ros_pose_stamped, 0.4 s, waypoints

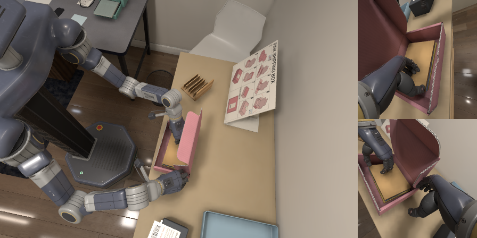R 570 -173 901, 2 20 -98, 86 50 12, 67, tips 15 6 124, 20 87 126, 4 88 125, -13 89 121, -27 89 109. L 544 33 831, -7 9 -99, -60 79 11, 42, tips 15 -18 124, 21 -75 125, 4 -76 125, -12 -75 121, -27 -77 110. Base. Camera 563 -302 1753, -2 42 -91, 98 19 7
right_pose: {position: {x: 0.5695, y: -0.1733, z: 0.9009}, orientation: {x: -0.494, y: -0.864, z: -0.092, w: 0.040}}
right_gripper: {position: 0.0665}
right_thumb: {thumb_x: 0.0150, thumb_y: 0.0059, thumb_z: 0.1244}
right_index: {index_x: 0.0200, index_y: 0.0867, index_z: 0.1257}
right_middle: {middle_x: 0.0043, middle_y: 0.0881, middle_z: 0.1249}
right_ring: {ring_x: -0.0126, ring_y: 0.0889, ring_z: 0.1214}
right_little: {little_x: -0.0270, little_y: 0.0886, little_z: 0.1093}
left_pose: {position: {x: 0.5439, y: 0.0330, z: 0.8305}, orientation: {x: 0.316, y: -0.947, z: -0.053, w: 0.018}}
left_gripper: {position: 0.0421}
left_thumb: {thumb_x: 0.0150, thumb_y: -0.0182, thumb_z: 0.1244}
left_index: {index_x: 0.0208, index_y: -0.0749, index_z: 0.1255}
left_middle: {middle_x: 0.0041, middle_y: -0.0756, middle_z: 0.1252}
left_ring: {ring_x: -0.0121, ring_y: -0.0752, ring_z: 0.1215}
left_little: {little_x: -0.0270, little_y: -0.0773, little_z: 0.1096}
base: {forward: 0.0000, left: 0.0000, turn_left: 0.000}

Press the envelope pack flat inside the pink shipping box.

right_pose: {position: {x: 0.5785, y: -0.1436, z: 0.9032}, orientation: {x: -0.486, y: -0.870, z: -0.078, w: -0.041}}
right_gripper: {position: 0.0666}
right_thumb: {thumb_x: 0.0151, thumb_y: 0.0057, thumb_z: 0.1244}
right_index: {index_x: 0.0220, index_y: 0.0868, index_z: 0.1255}
right_middle: {middle_x: 0.0043, middle_y: 0.0885, middle_z: 0.1249}
right_ring: {ring_x: -0.0126, ring_y: 0.0887, ring_z: 0.1214}
right_little: {little_x: -0.0275, little_y: 0.0908, little_z: 0.1085}
left_pose: {position: {x: 0.5413, y: 0.0357, z: 0.8208}, orientation: {x: 0.316, y: -0.946, z: -0.067, w: 0.024}}
left_gripper: {position: 0.0425}
left_thumb: {thumb_x: 0.0149, thumb_y: -0.0183, thumb_z: 0.1244}
left_index: {index_x: 0.0214, index_y: -0.0762, index_z: 0.1258}
left_middle: {middle_x: 0.0041, middle_y: -0.0753, middle_z: 0.1252}
left_ring: {ring_x: -0.0121, ring_y: -0.0754, ring_z: 0.1215}
left_little: {little_x: -0.0272, little_y: -0.0771, little_z: 0.1096}
base: {forward: 0.0000, left: 0.0001, turn_left: 0.000}
